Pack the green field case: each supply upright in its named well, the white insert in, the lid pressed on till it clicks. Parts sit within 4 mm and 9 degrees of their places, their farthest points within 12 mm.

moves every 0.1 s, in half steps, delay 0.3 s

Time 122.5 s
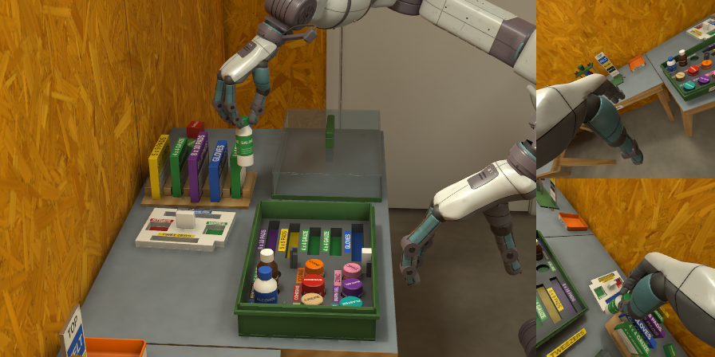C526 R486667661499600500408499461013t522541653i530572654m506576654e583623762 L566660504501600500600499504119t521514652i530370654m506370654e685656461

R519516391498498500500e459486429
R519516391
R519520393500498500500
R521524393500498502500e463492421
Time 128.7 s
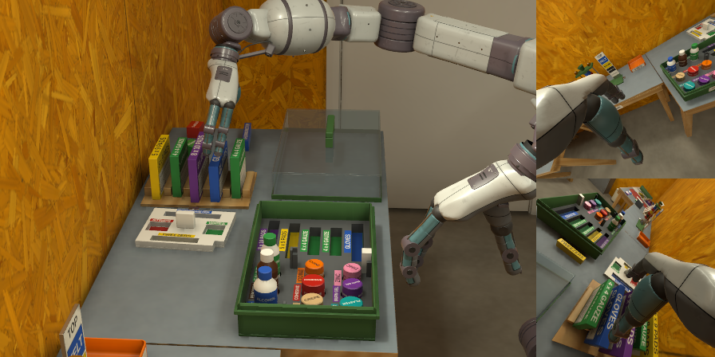C526 R470691697483599501490499400119t521486652i530629654m505630655e579649766 L566660504501600500600499504119t521514652i530370654m506370654e685656461

hold
hold
R500500500
hold
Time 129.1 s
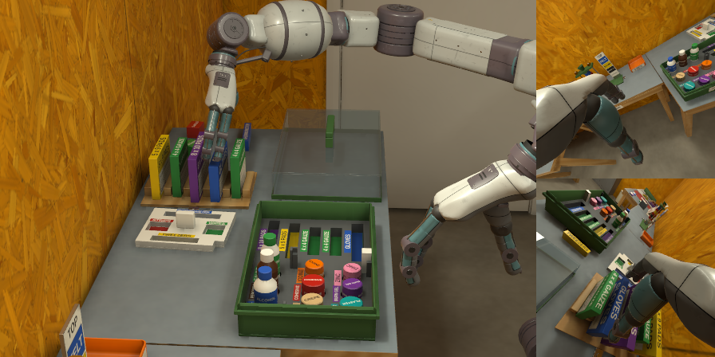C526 R469696699483598501493500400119t521486652i530629654m505630655e579652766 L566660504501600500600499504119t521514652i530370654m506370654e685656461

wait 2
Rt501495498i500507497m500503498
Rt500485493i499518491m500512493
Rt499477486i499524484m500521485
Rt499475482i500526478m500523482
Rt497483485m501514487
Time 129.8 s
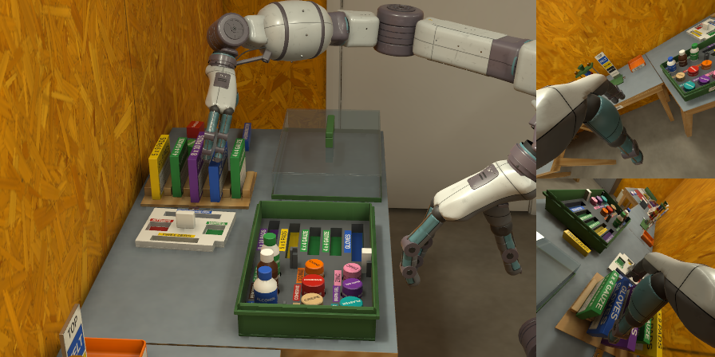C526 R469696699483598501493500400119t522484651i530631653m505632654e579652766 L566660504501600500600499504119t521514652i530370654m506370654e685656461

Rt501492491m501511490
Rt501497496
hold
R500502500t500502501i500499502m500497503
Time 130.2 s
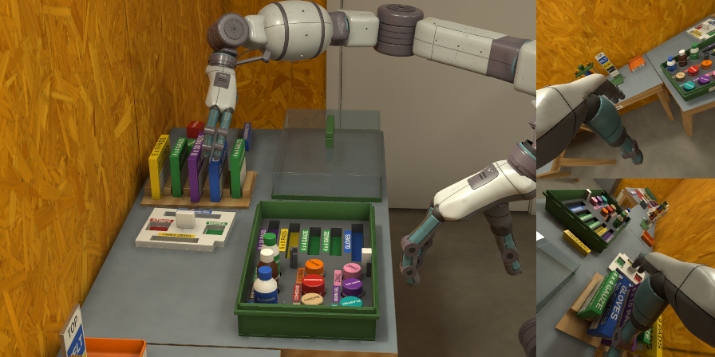C526 R469696699483598501493500400119t520457633i530658632m506655636e579652766 L566660504501600500600499504119t521514652i530370654m506370654e685656461

R500508500t500506504i500495506m500493507
R500516502t500508509i500492509m500490510
R500522502t500510509i500494505m500495505
R500526500t500504505i500494505m500495504
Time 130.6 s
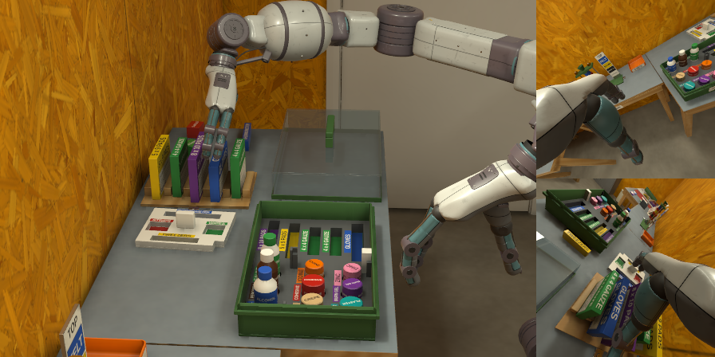C526 R469696699483598501493500400119t521457631i530659631m506658634e579652766 L566660504501600500600499504119t521514652i530370654m506370654e685656461

R500528500t500503502i500495503
R502526500i500495504m500495503e500504502
R502522500t500502501i500495504m500495504
R500514500t500502501m500495504
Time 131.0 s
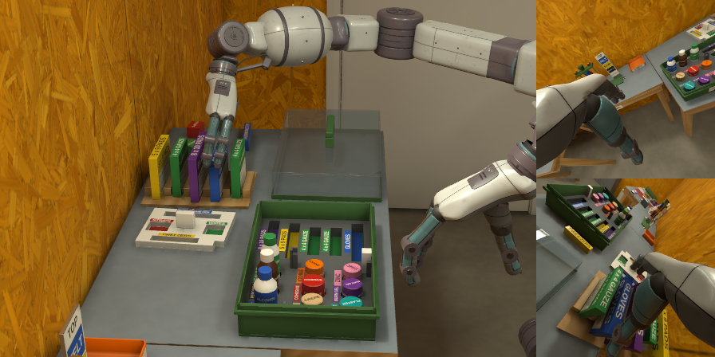C526 R469701699483598501493500400119t521466640i530651639m506650641e579654766 L566660504501600500600499504119t521514652i530370654m506370654e685656461

Rt500502501i500496504m500495504
R500502500t500503501i500495504m500495504
Rt500503502i500494504m500495504
Rt500504502i500493504m500494503
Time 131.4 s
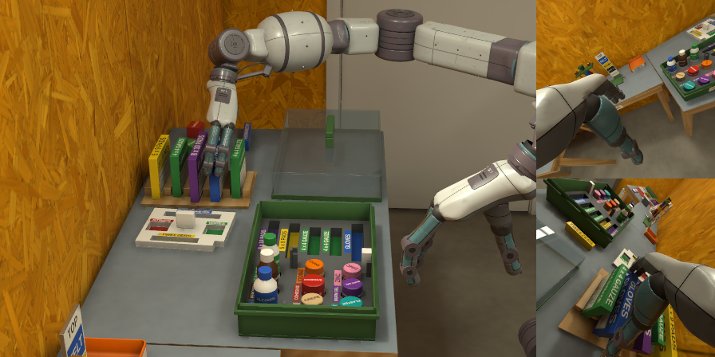C526 R469705699483598501493500400119t522468642i530645644m506645646e579655766 L566660504501600500600499504119t521514652i530370654m506370654e685656461

Rt500500501i500499501m500497502
Rt500502501i500498501m500499500
Rt500503501i500497501m500498500
Rt500504501i500495502m500496501
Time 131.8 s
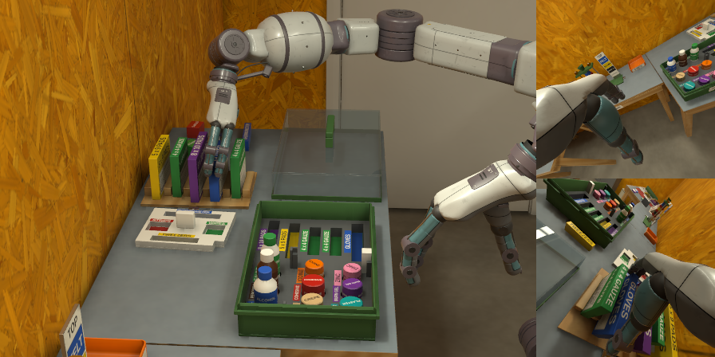C526 R469705699483598501493500400119t522471643i530640648m506640650e579655766 L566660503501600500600499504119t521514652i530370654m506370654e685656461

Rt499504501
Ri499495502
Rm500495501
hold
hold
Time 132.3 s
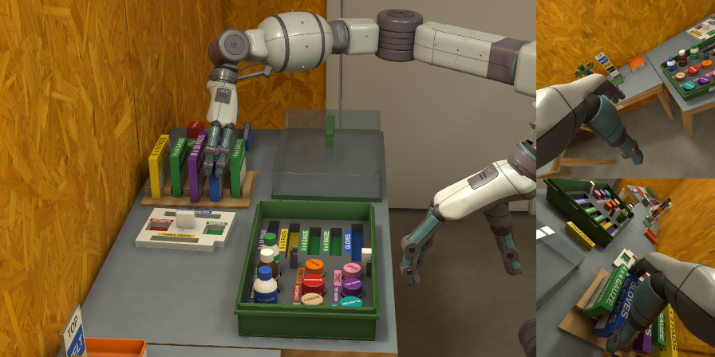C526 R469705699483598501493500400119t522474644i531640648m506640650e580655766 L566660504501600500600499504119t521514652i530370654m506370654e685656461

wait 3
R500496500
R500490500
R500480500
R500474500
R500476500
R500482500t498500500m502495501
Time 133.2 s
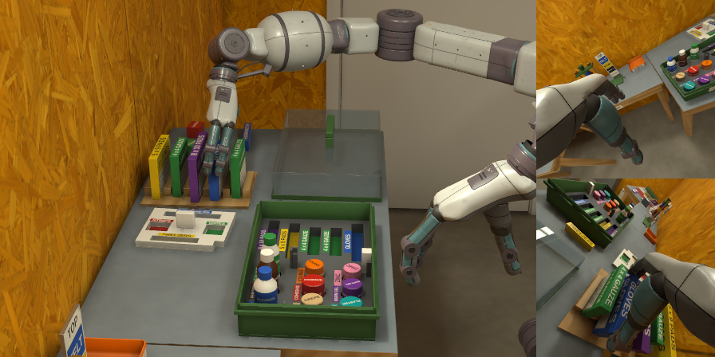C526 R469704699483598501493500400119t522475645i530640648m505640650e580655766 L565660504501600500600499504119t521514652i530370654m506370654e685656461

hold
hold
hold
hold
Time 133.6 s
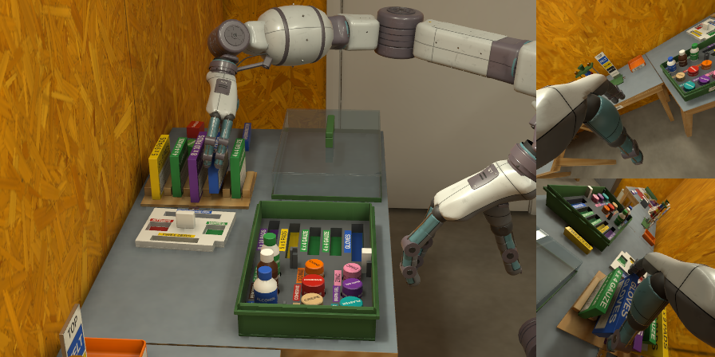C526 R469699699483598501493500400119t522475645i530639648m506640650e579653766 L566660504501600500600499504119t521514652i530370654m506370654e685656461

R500488500
R500476500
R500454498e498476496
R500436498e496470494
R507412492e498460494
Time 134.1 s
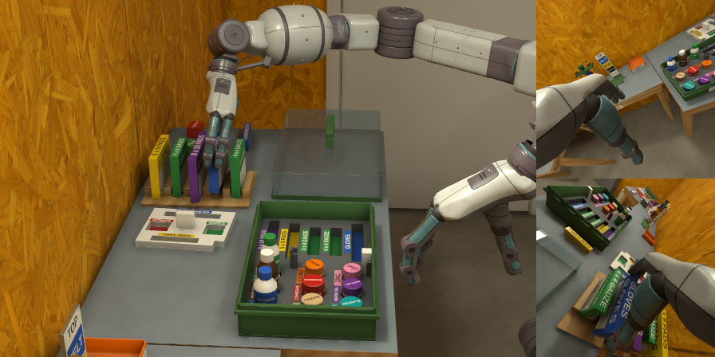C526 R469699699483598501493500400119t521474645i530639648m506639650e579653766 L565660504501600500600499504119t521514652i530370654m506370654e685656461

R515404485e498460494
R534406464e508458503
R554432444e513468511
R569458430500498498500e519480517
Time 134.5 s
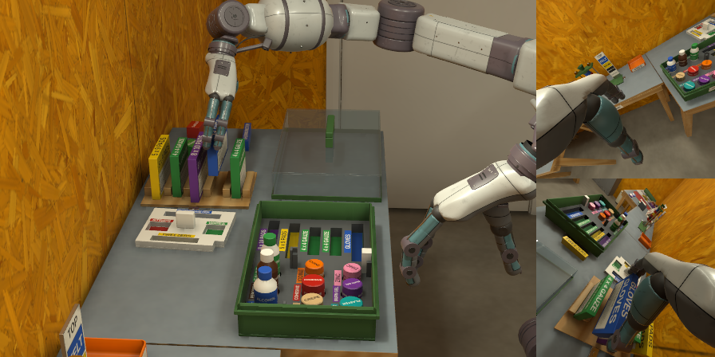C526 R469686699483598501493500400119t521474645i530639648m506639650e579647765 L566660504501600500600499504119t521514652i530370654m506370654e685656461

R575482425e521494519
R577496423e521494519
R580510421e517500517
R580512419498498500500e513500513
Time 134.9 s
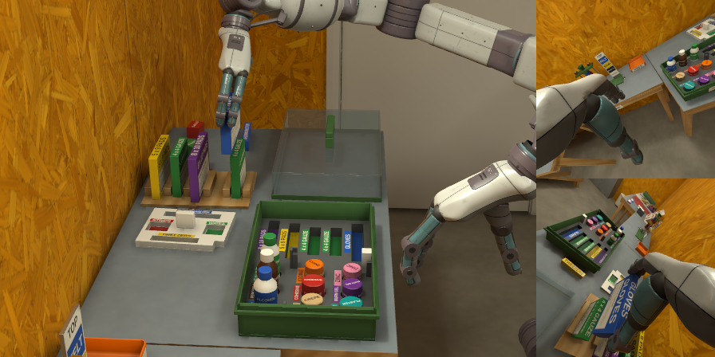C526 R480671688483598502493501400119t521474645i530639648m506639650e582640767 L566660503501600500600499504119t521514652i530370654m506370654e685656461

R578514421e508496507
R578514421e504494502
R578516421e502492500
R580514421498498498500e496496496
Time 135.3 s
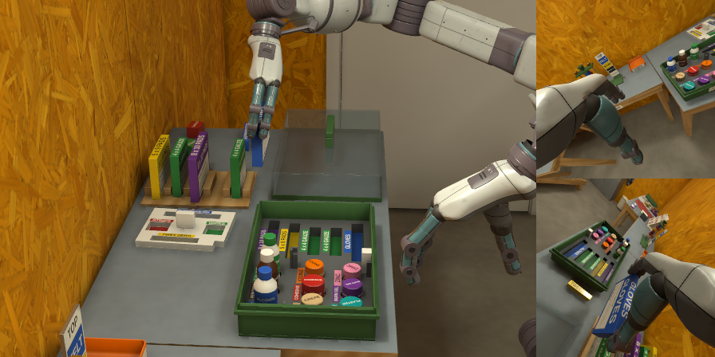C526 R497671671483598502494501400119t521474645i530639648m506639650e585639770 L566660504501600500600499504119t521514652i530370654m506370654e685656461

R578514421e491494489
R578516421e489492487
R578518421e487490485
R575526423498498500500e483492481
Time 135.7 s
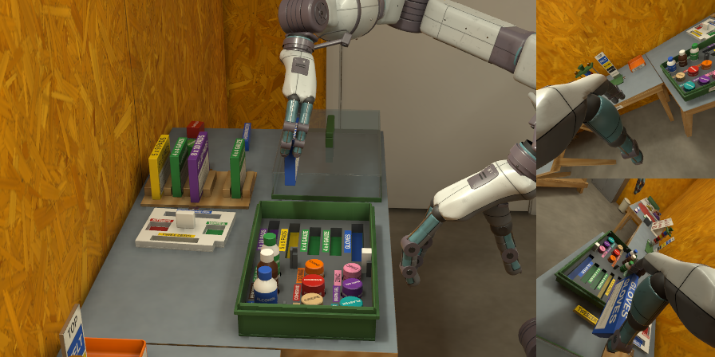C526 R514674655483598502494501400119t521474645i530639648m506639650e586637770 L566660504501600500600499504119t521514652i530370654m506370654e685656461

R573534427e480490475
R562546436e479500479
R552552447t500501500i498496501e479504479
R536556466e485514487
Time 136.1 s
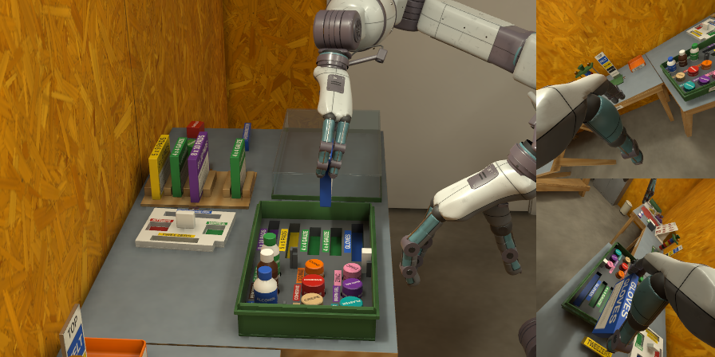C526 R530679638483598501495501400119t521474645i530639648m506639650e583635767 L566660504501600500600499504119t521514652i530370654m506370654e685656461

R521550479e489516491
R511542491e492518495
R504530496e496514500
R502522500e500512504
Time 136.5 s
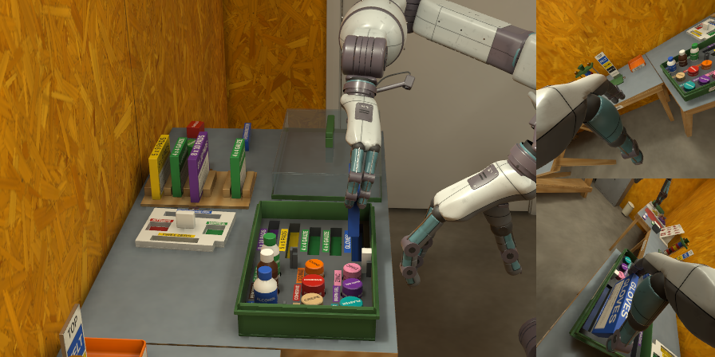C526 R542689626483599501495500400119t522474644i530639648m506639650e578635762 L566660503501600500600499504119t521514652i530370654m506370654e685656461

R500514500e500508504
R500506500e500504502
hold
R500500500
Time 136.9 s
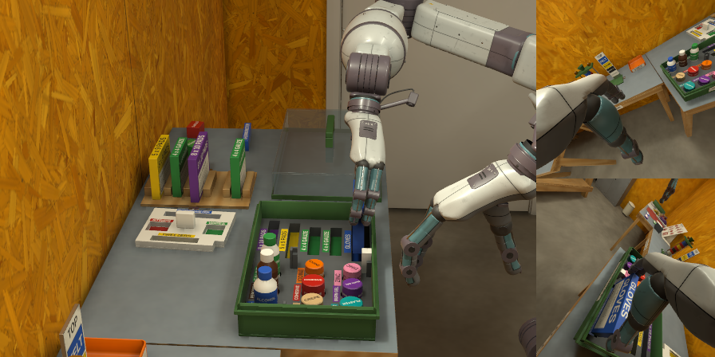C526 R543697625483599501495500400119t523474644i530639648m506639650e577639761 L566660504501600500600499504119t521514652i530370654m506370654e685656461

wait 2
R500506500500498502500t497501500i499496502
R500512500500498504500
R500514500
R500514498
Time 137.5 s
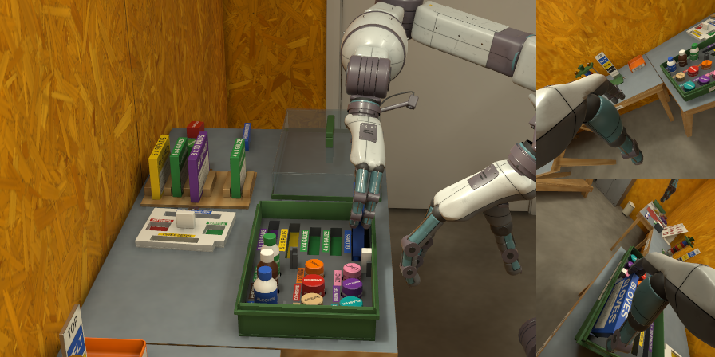C526 R543698625483599501495500400119t523474644i530639648m506639650e577639761 L566660504501600500600499504119t521514652i530370654m506370654e685656461

R500512498
R500510500
hold
R498510500
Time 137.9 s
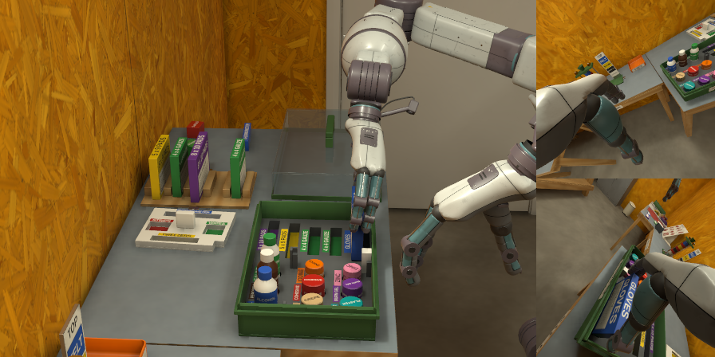C526 R543700625481598500496500400119t521474644i530639648m506639650e577641762 L566660504501600500600499504119t521514652i530370654m506370654e685656461

hold
Rt500501500
R500506500
R500502500
R498496500
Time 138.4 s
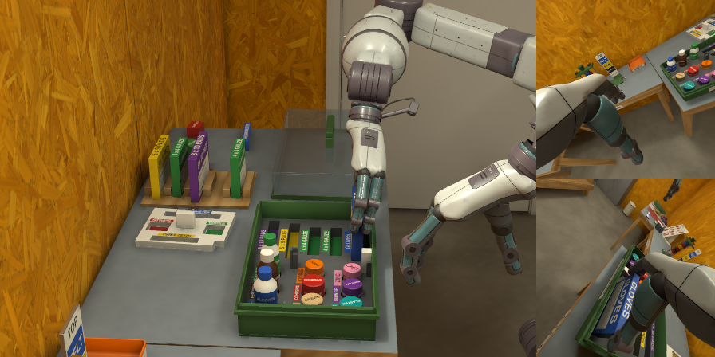C526 R543701625481598500496500400119t521474644i530639648m506639650e577641761 L566660504501600500600499504119t521514652i530370654m506370654e685656461

R498492500
R500490500
R500490500
hold
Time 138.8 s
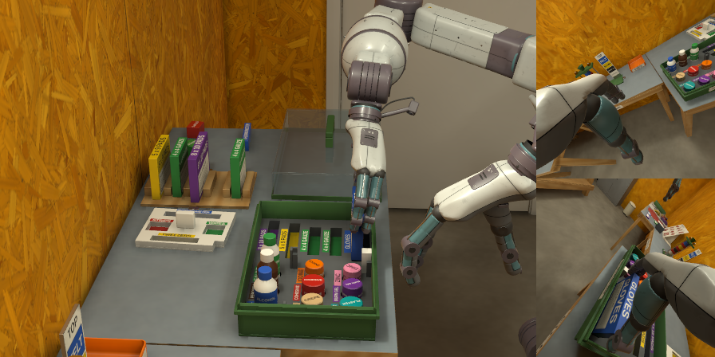C526 R543700625481598500496500400119t521474644i530639648m506639650e577641762 L566660503501600500600499504119t521514652i530370654m506370654e685656461

hold
hold
Rt500501501i499497501m500495502
hold
